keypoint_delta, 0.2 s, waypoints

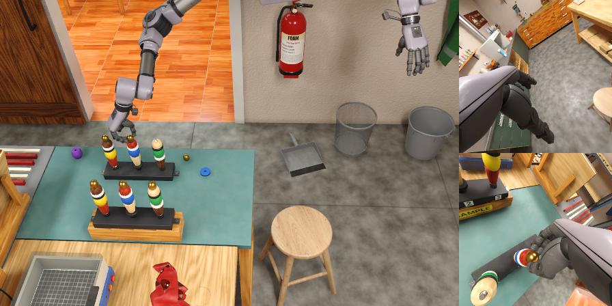R -448 1261 1266, 29 95 12, -88 32 -35, 21, tips 13 28 124, 22 64 124, 5 64 125, -12 43 56, -28 40 51. L 594 1049 1391, 0 100 0, -19 0 98, 96, tips 15 12 123, 26 -105 124, 5 -106 125, -16 -106 122, -40 -102 103. Base. Camera 1482, -3 73 68, 100 5 0

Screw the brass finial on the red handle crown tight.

R496499517492506445515496481t506521493i499495499m500493497r500500500l500500500 L500500499500499500500499500 B500500500
